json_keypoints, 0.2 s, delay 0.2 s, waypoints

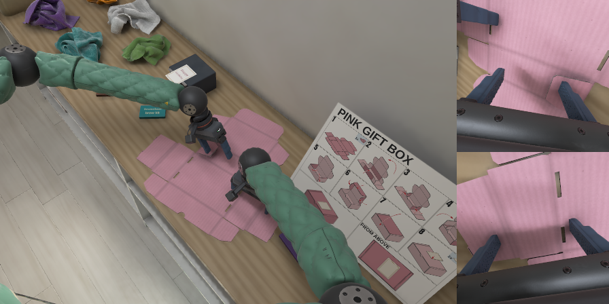R 770 -220 15, 0 0 -100, -7 100 0, 110. L 827 -38 53, 3 -41 -91, -6 91 -41, 87. Base. Camera 310 -502 1037, 45 36 -82, 63 -78 0
{"right": {"points": [769.9, -219.9, 135.4, 774.9, -284.6, 15.4, 765.6, -155.2, 15.4]}, "left": {"points": [823.9, 10.8, 162.3, 823.7, 10.2, 30.9, 830.3, -87.2, 74.9]}, "base": [0.0, 0.0, 0.000]}

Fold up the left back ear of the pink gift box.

{"right": {"points": [769.1, -220.1, 123.1, 773.3, -284.6, 2.9, 764.8, -154.9, 3.2]}, "left": {"points": [801.5, 27.6, 236.2, 799.9, 35.9, 111.5, 812.8, -31.3, 126.5]}, "base": [-0.1, -0.4, 0.000]}
